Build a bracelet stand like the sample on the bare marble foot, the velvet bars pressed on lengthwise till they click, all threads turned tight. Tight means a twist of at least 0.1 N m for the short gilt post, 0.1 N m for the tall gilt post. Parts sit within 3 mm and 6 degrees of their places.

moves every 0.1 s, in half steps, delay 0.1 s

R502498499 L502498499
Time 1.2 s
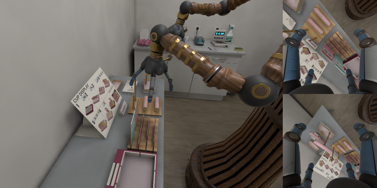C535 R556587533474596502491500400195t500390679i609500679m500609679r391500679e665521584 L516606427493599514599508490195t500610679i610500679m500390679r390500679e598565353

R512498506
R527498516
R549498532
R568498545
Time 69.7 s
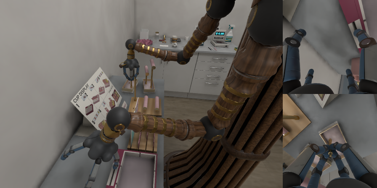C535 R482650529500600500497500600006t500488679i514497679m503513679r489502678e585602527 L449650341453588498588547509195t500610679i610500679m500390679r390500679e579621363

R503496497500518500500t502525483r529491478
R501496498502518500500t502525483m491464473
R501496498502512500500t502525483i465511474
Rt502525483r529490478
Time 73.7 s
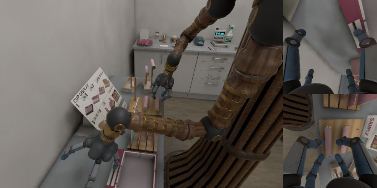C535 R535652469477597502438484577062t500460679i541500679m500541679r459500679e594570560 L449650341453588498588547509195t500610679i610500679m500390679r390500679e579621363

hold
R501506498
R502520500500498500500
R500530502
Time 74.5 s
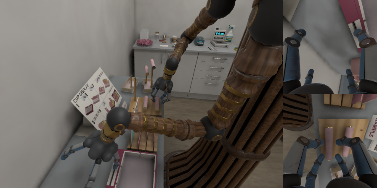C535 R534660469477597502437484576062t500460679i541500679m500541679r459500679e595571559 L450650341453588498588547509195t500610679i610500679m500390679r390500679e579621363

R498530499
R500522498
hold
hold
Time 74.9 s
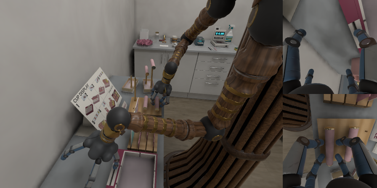C535 R533667469477597502437484576062t500460679i541500679m500541679r459500679e595574558 L449650341453588498588547509195t500610679i610500679m500390679r390500679e579621363

R501498498
hold
Rt500505500i495500500m500496500r506500500
hold
R501498498500502500500t500505500i495500500m500496500r506500500
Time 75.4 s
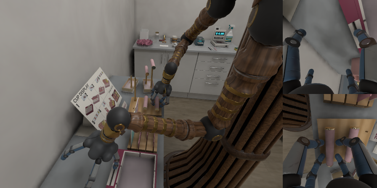C535 R534667469477597502437484576057t500462679i539500679m500539679r462500679e595574558 L449650341453588498588547509195t500610679i610500679m500390679r390500679e579621363

Rt500505500i495500500m500495500r506500500
Rt500505500i495500500r506500500
Rt500505500i495500500m500495500r506500500
Rt500500501i499500500m500495500r506500499
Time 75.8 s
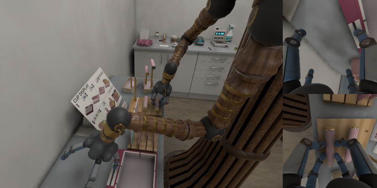C535 R534667469477597502438484577047t500468679i533500679m500534679r469500680e596574557 L450650341453588498588547509195t500610679i610500679m500390679r390500679e579621363

Rt500502499i497500499m500497499r504500498
Rt500505497i492500496m500493497r508500496
Rt500509495i487500494m499489494r512501494
Rt500509496i486499494m499488494r513501494
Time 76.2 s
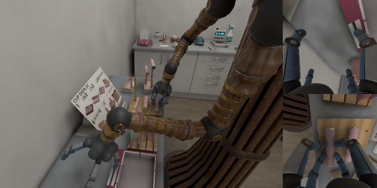C535 R533667469477597502438484577043t500470678i532501678m501532679r471499679e596574557 L449650341453588498588547509195t500610679i610500679m500390679r390500679e579621363

hold
R501488498t500507497i488498495
R501472498500498500500m498490496e492486508
R499460502i488497495r512502495e489480513
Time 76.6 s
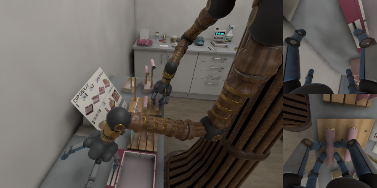C535 R533665469477597502438484577040t500471678i530501678m501531677r472499678e595574558 L449650341453588498588547509195t500610679i610500679m500390679r390500679e579621363

R488454509
R476444518
R462426528
R453416536e480450528
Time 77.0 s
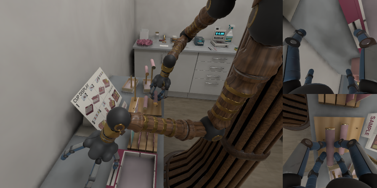C535 R529654472478597502437484576040t500471678i530501678m501531678r472499678e594569561 L449650341453588498588547509195t500610679i610500679m500390679r390500679e579621363

R450412539e478446528
R449414543500502500500i488496495m497490496r512503495e481446525
R447416546500504500500e485448522
R446418548500506500500e484446520
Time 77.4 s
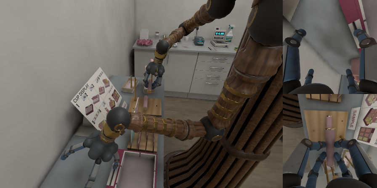C535 R518634482478598502438485577040t500471678i531501678m501531678r472499678e590557567 L449650341453588498588547509195t500610679i610500679m500390679r390500679e579621363

R444422551500506500500e484446518
R444426555502506501500e486448518
R443430559502506501500e490448517
R440436564500506500500i488495495m496490496r512504494e493450514
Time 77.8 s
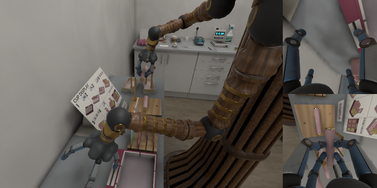C535 R505618494478598503441485580040t500471678i531501678m501531678r472499678e587545571 L449650341453588498588547509195t500610679i610500679m500390679r390500679e579621363

R439444571500506500500e495454512
R439458577500506502500e498464509
R440474583500506502500e501476506
R445496586502506501500e500490502
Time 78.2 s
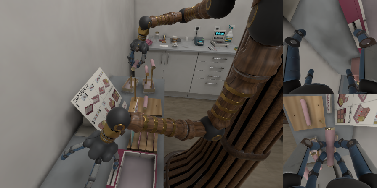C535 R491607510479598503445485582040t500471678i531501678m501531678r472499678e586535574 L449650341453588498588547509195t500610679i610500679m500390679r390500679e579621363

R451524586502506501500e502504500
R462550579500506502500e505518497
R475570568500506502500i488494495m495490496e509532494
R488572550502506501500e508536492
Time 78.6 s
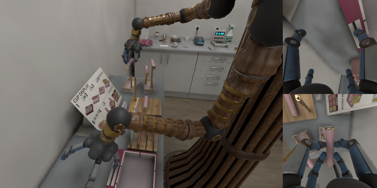C535 R480614529479598504449485585040t500471678i531500678m501531678r472499678e587535574 L449650341453588498588547509195t500610679i610500679m500390679r390500679e579621363

R497558532e506530492
R503536514
R505514503
R503502497
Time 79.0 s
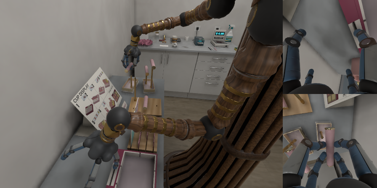C535 R479626536479598505450485586040t500471678i531500678m501531678r472499678e589541573 L449650341453588498588547509195t500610679i610500679m500390679r390500679e579621363

hold
hold
R508508484499502502500
R518518473499504502500
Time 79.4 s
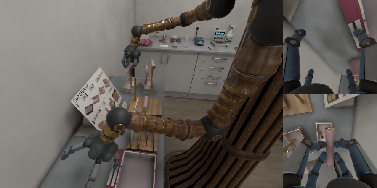C535 R479626536478598505451484586040t500471678i531500678m501531678r472499678e589541572 L449650341453588498588547509195t500610679i610500679m500390679r390500679e579621363

R521520470i488493495m494490496r511505495
R520518470498502500500
R512518481498502500500
R504516493
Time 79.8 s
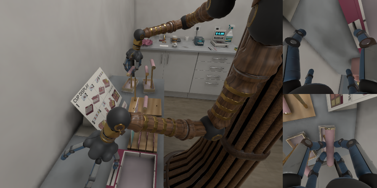C535 R483631530478597504453485587040t500470678i531500678m501531678r472499678e591546571 L450650341453588498588547509195t500610679i610500679m500390679r390500679e579621363

R501512498e494502499
R501508498
R501506498
R503506497
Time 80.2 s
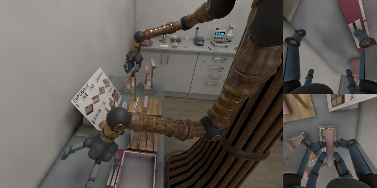C535 R483634529478597504453485587040t500470678i531500678m501531678r472499678e591547571 L449650341453588498588547509195t500610679i610500679m500390679r390500679e579621363

R503506497
R503508497
hold
Rt501507497i488493494m493491496
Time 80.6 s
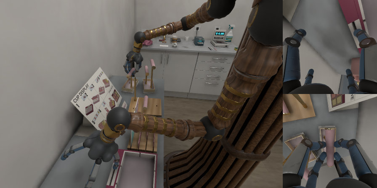C535 R483634529477597505453485587040t500471678i531500678m501531678r472499678e592548571 L450650341453588498588547509195t500610679i610500679m500390679r390500679e579621363

hold
hold
R501498498
R501492498
R500492498
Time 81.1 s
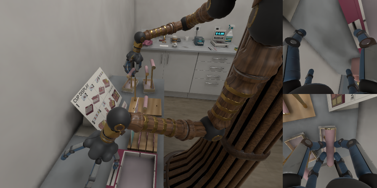C535 R483634530477597504453485587040t500470678i530500678m501531678r472499678e592548571 L450650341453588498588547509195t500610679i610500679m500390679r390500679e579621363

R500494498
R500500498
R501504498
R501506498
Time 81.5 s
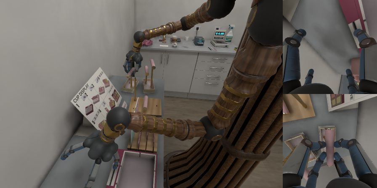C535 R482634530478597504453485587040t500470678i530500678m501531678r472499678e591548571 L449650341453588498588547509195t500610679i610500679m500390679r390500679e579621363

R501506498t501508497i488493495m492491496
R503508497
hold
hold
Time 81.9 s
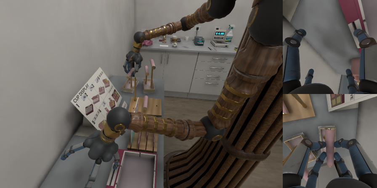C535 R482634530477597505453485587040t500471678i531500678m501531677r472499678e591548570 L450650341453588498588547509195t500610679i610500679m500390679r390500679e579621363

R501498498
R503492497
R505492497
R509494496
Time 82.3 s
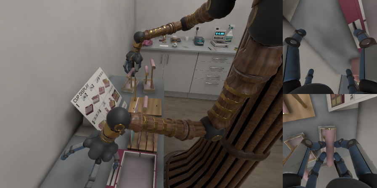C535 R482634530478597504453485587040t500470678i530500678m500531677r472499678e591548570 L449650341453588498588547509195t500610679i610500679m500390679r390500679e579621363

R509500496
R505504497
R501506498e494500499
R501508498e494498499
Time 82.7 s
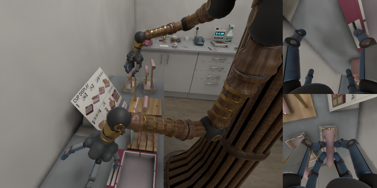C535 R484634529478597504453485587040t500470678i530500678m500531677r472499678e592548570 L450650341453588498588547509195t500610679i610500679m500390679r390500679e579621363

hold
hold
hold
Rt501508496r512506494
hold
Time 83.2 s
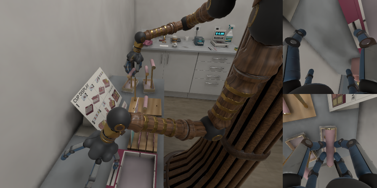C535 R484634529477597505453485587040t500471678i530500678m500531677r472499678e592548571 L450650341453588498588547509195t500610679i610500679m500390679r390500679e579621363

R501500498
R500492498
R498492500
R497494503
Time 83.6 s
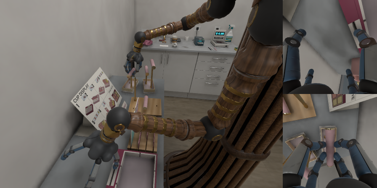C535 R483634529478597504453485587040t500471678i530500678m500531677r472499678e592548571 L449650341453588498588547509195t500610679i610500679m500390679r390500679e579621363

R500500500
R501504498
R501506498
R501506498
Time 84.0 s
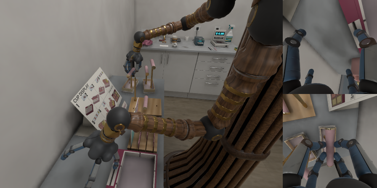C535 R483634530478597504453485587040t500471678i530500678m500531678r472499678e592548571 L449650341453588498588547509195t500610679i610500679m500390679r390500679e579621363

R503504497
hold
hold
R501502498t501510495i486493493m492489495r514507493
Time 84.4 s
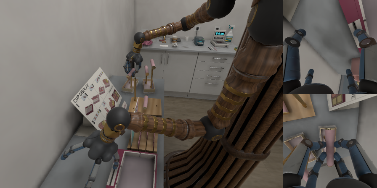C535 R483636530478597504453485587040t500471678i530500678m500531677r472499678e592548570 L449650341453588498588547509195t500610679i610500679m500390679r390500679e579621363

R501506498t501512494i482493491m492485493r518507491
R503510497t501513494i481492491m492484493r519506491
R501510498t501513494
R502514500t501513493
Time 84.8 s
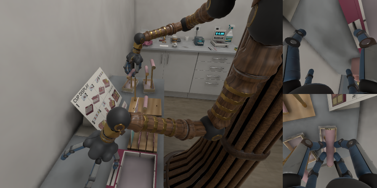C535 R483637530477597504453485587040t500471678i530500677m500530677r472499678e592549570 L450650341453588498588547509195t500610679i610500679m500390679r390500679e579621363

R502520500
R502522500t500512494i482500491m499483492r519501490
R502524500
hold
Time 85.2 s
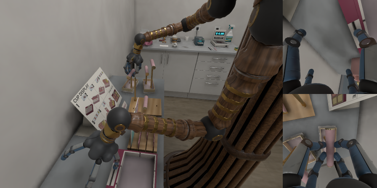C535 R483637530476597505453484587039t500471677i530501677m501530677r472499678e592550570 L450650341453588499588547510195t500610679i610500679m500390679r390500679e579620363

hold
R501512498
R501502498e490494502
R501494498
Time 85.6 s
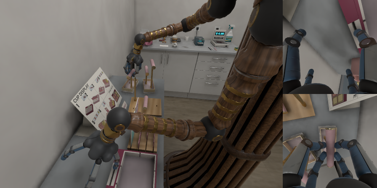C535 R483638530477597505453485587038t500472677i529503676m503529676r474498677e592550570 L450650341453588498588547509195t500610679i610500679m500390679r390500679e579621363

R501488498
R501488498
hold
Ri484496493
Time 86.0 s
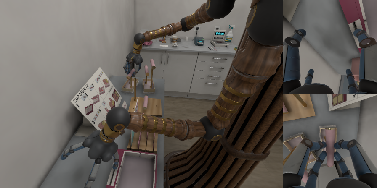C535 R483637530478597504453485587038t500471677i528503676m503529676r475497677e592549570 L449650341453588498588547509195t500610679i610500679m500390679r390500679e579621363

hold
Rt500509496i488497495m498489495r512503494
R501496498t500503499i496499498m499496499r504501499
R501500498500502500500t500499500i500500499m500501500r499500500
R501502498t500498500i501500499m499502500r498501500
R501502498t500498500i502500499m499502500r497501500
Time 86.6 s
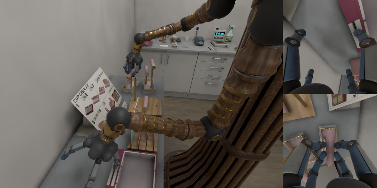C535 R483637530478597505453485587038t500471678i529504677m504529677r475496677e591549570 L450650341453588498588547509195t500610679i610500679m500390679r390500679e579621363

Rt500497500i502499500m499503500r496501500
Rt500493500i507498501m498507501r491501501
Rt500490501i510497502m497512502r488502502
R503494497m497510502r490503502
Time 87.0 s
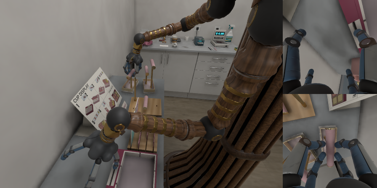C535 R483637530478597504453485587050t500465678i534503677m503534677r468497677e591549570 L449650341453588498588547509195t500610679i610500679m500390679r390500679e579621363

R505472497t500496501i504498501m498504501
R507454496i502499501r497502501
R509456494500498500500e500474508
R505468488500496500500
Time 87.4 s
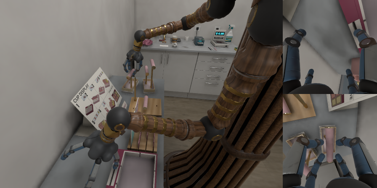C535 R484631530478597504453485587062t500459679i540501679m501541678r460500679e592547571 L449650341453588498588547509195t500610679i610500679m500390679r390500679e579621363

R502478485504486499500i500499500r499500500
R502484481505476497500
R503484477505468495500
R504482474507464494500
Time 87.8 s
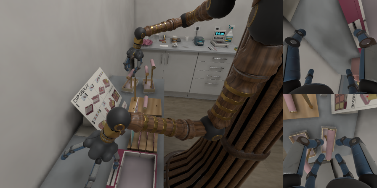C535 R484627527479598504442484580062t500459679i540500679m500541678r460500679e590542572 L449650341453588498588547509195t500610679i610500679m500390679r390500679e579621363

R504484474507464494500e471464507
R504486474507464496500e470466505
R504486476507464496500e472466505
R504486476505462495500
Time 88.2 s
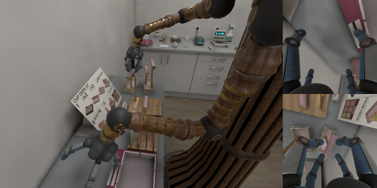C535 R485624521481598504421482559062t500459679i540500679m500541678r459500679e585535574 L449650341453588498588547509195t500610679i610500679m500390679r390500679e579621363

R504488476505462495500
R504488476505464495500
R504488476505464495500
R503488477505464495500
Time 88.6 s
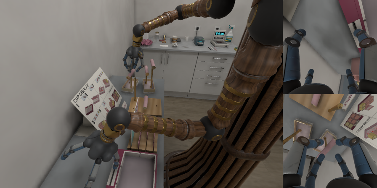C535 R486621517484599503407484533062t500459679i540500679m500541678r459500679e580529574 L449650341453588498588547509195t500610679i610500679m500390679r390500679e579621363

R503490477505464495500e471472499
R505490478505462497500e475474498
R504490476505462497500e475474498
R504492476505464495500
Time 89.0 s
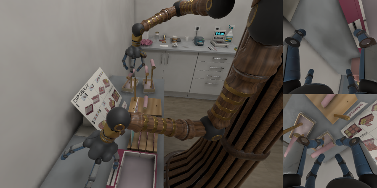C535 R486620512486599503401486504062t500459679i540500679m500541678r459500679e574523574 L449650341453588498588547509195t500610679i610500679m500390679r390500679e579621363

R505492478503464495500
R504492476503462495500
R505490478503462495500
R505492478503464495500
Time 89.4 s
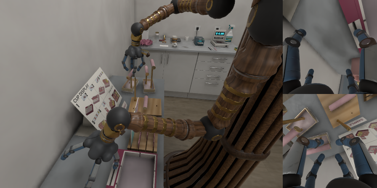C535 R487618507489599502404490475062t500459679i540500679m500541678r459500679e569518573 L449650341453588498588547509195t500610679i610500679m500390679r390500679e579621363

R504494476503464497500e471476493
R504492476503462497500e471480491
R504492476503462495500e473484492
R506494476501464496500e473484490
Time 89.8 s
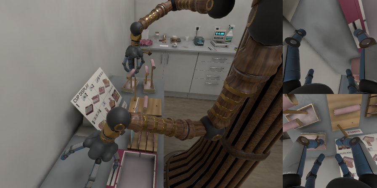C535 R488617503491600502415493448062t500459679i540500679m500541678r459500679e564513572 L449650341453588498588547509195t500610679i610500679m500390679r390500679e579621363

R506494476501464496500e475484492
R506494476503462495500
R506496474501462498500
R506496474501464498500
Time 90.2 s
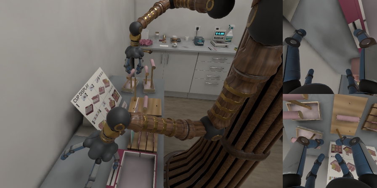C535 R489616498494600501433497426062t500459679i540500679m500541678r459500679e559509570 L449650341453588498588547509195t500610679i610500679m500390679r390500679e579621363

R506496474501464496500
R506496474501462496500
R506498474501462496500
R507498471501464498500e470490485
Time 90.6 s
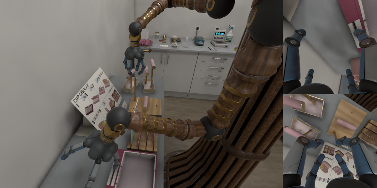C535 R490616493497600501457499410062t500459679i540500679m500541678r459500679e554508568 L449650341453588498588547509195t500610679i610500679m500390679r390500679e579621363

R507500471500464498500e474490488
R507500471499464496500
R506502476499470496500
R505502480500478498500
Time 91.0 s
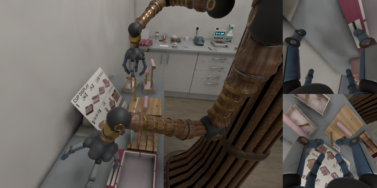C535 R491616487499600500484500401062t500459679i540500679m500541678r459500679e549506565 L449650341453588498588547509195t500610679i610500679m500390679r390500679e580620363

R505500488500488500500
hold
hold
R501498498
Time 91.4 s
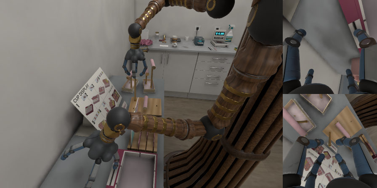C535 R492616485500600500492500400062t500459679i540500679m500541678r459500679e547506564 L449650341453588498588547509195t500610679i610500679m500390679r390500679e580620363

R501502498t500503500i497500500m500498500r503500500
R500516498t500508500i492500500m500493500r509500500
R500532498t500512500i488500500m500489500r512500500
R501538498t500511500i489500500m500489500r511500500
